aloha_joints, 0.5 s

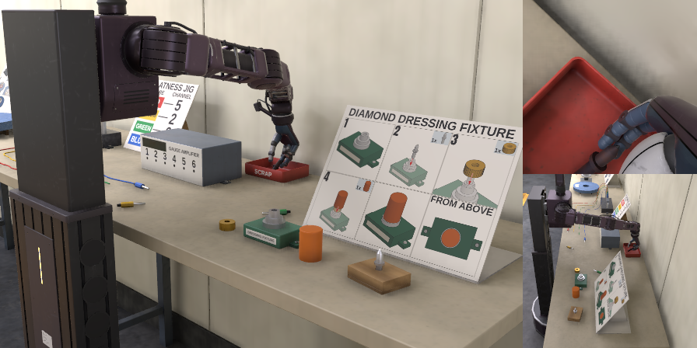R joints 81 3 -112 42 -84 63 -138, 581 -4 895, -50 0 -87, 87 -1 -50, 32, tips 13 17 104, 20 62 106, 5 62 106, -8 34 54, -18 34 49. Torso joints 734. Base. Camera -733 -1237 1322, 69 68 -25, 70 -71 0
[1.422, 0.045, -1.955, 0.736, -1.467, 1.103, -2.415, 0.40, 0.013, 0.017, 0.104, 0.020, 0.062, 0.106, 0.005, 0.062, 0.106, -0.008, 0.034, 0.054, -0.018, 0.034, 0.049, 0.734, 0.000, 0.000, 0.000]

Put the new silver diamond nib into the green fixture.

[1.434, 0.025, -1.938, 0.680, -1.449, 1.133, -2.458, 0.40, 0.013, 0.017, 0.105, 0.020, 0.061, 0.106, 0.005, 0.062, 0.105, -0.008, 0.034, 0.055, -0.017, 0.033, 0.050, 0.734, 0.000, 0.000, 0.000]
